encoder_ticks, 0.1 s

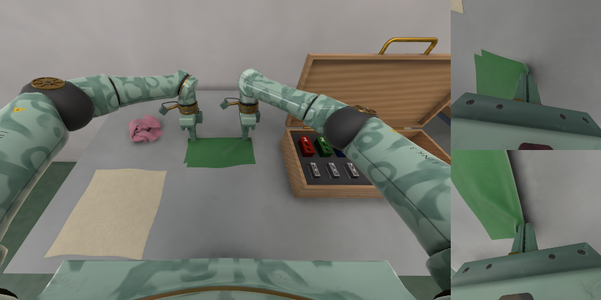R joints 83 9 -81 55 119 -115 -7, 559 -78 24, -20 0 -98, 98 1 -20, 2. L joints 95 16 -108 61 -105 96 -76, 558 130 22, -20 0 -98, 98 0 -20, 2. Torso joints 287. Base. Head 0 54. Camera 160 0 492, 58 0 -81, 0 -100 0
2991,2151,1121,2676,3407,743,1970,2,3132,2234,824,2748,852,3140,1178,2,287,0,0,2048,2049,2667

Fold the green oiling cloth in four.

2990,2151,1122,2672,3406,743,1966,26,3130,2232,824,2743,853,3141,1175,26,287,0,0,2048,2048,2667
